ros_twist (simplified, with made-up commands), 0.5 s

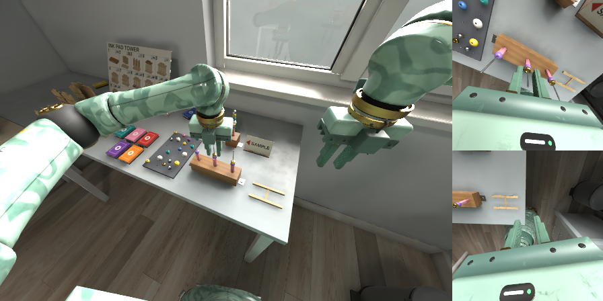R 440 -188 212, 0 1 -100, 0 -100 -1, 26. L 513 94 119, 1 -1 -100, 0 -100 1, 21. Base. Camera 206 11 476, 66 9 -74, 14 -99 0

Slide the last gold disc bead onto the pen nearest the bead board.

right_twist: {linear: {x: 0.000, y: 0.000, z: 0.000}, angular: {x: 0.00, y: 0.00, z: 0.00}}
right_gripper: {position: 0.026}
left_twist: {linear: {x: -0.002, y: 0.050, z: 0.175}, angular: {x: 0.01, y: 0.00, z: -0.04}}
left_gripper: {position: 0.021}
cmd_vel: {linear: {x: 0.000, y: 0.000}, angular: {z: 0.000}}
